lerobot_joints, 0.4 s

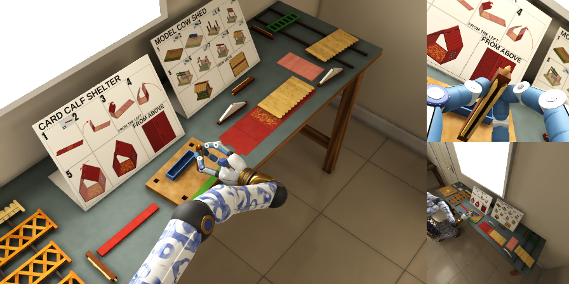R joints 71 80 -29 52 -63 -100 144, 378 -588 132, 100 7 -3, 7 -100 0, 7, tips 0 -17 146, 5 7 142, -6 7 142. Torso joints 513. Base. Camera -267 62 1207, 45 -49 -75, -73 -68 0
{"j1.pos": 71.1, "j2.pos": 79.9, "j3.pos": -29.3, "j4.pos": 52.4, "j5.pos": -63.1, "j6.pos": -100.2, "j7.pos": 143.7, "grip.pos": 5, "thumb_x.pos": 0.0, "thumb_y.pos": -17.2, "thumb_z.pos": 145.5, "index_x.pos": 5.2, "index_y.pos": 7.0, "index_z.pos": 142.0, "middle_x.pos": -5.5, "middle_y.pos": 7.2, "middle_z.pos": 141.9, "t1.pos": 512.9, "forward.pos": 0.0, "left.pos": 0.0, "turn_left.pos": 0.0}

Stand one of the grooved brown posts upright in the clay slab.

{"j1.pos": 58.8, "j2.pos": 63.7, "j3.pos": -29.4, "j4.pos": 84.9, "j5.pos": -47.1, "j6.pos": -85.7, "j7.pos": 132.4, "grip.pos": 3, "thumb_x.pos": 0.0, "thumb_y.pos": 5.0, "thumb_z.pos": 133.0, "index_x.pos": -10.8, "index_y.pos": -7.2, "index_z.pos": 128.7, "middle_x.pos": 11.3, "middle_y.pos": -5.9, "middle_z.pos": 128.7, "t1.pos": 512.5, "forward.pos": 0.0, "left.pos": 0.0, "turn_left.pos": 0.0}
